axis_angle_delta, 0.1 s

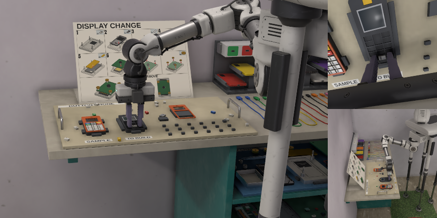R 668 106 35, 0 0 -100, -46 -89 0, 21. Base. Camera -525 1120 633, 68 -65 -33, -68 -73 3

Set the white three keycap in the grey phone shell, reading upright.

position: 0.5 -0.3 1.3; rotation: 0.01 -0.02 -1.00 1.5
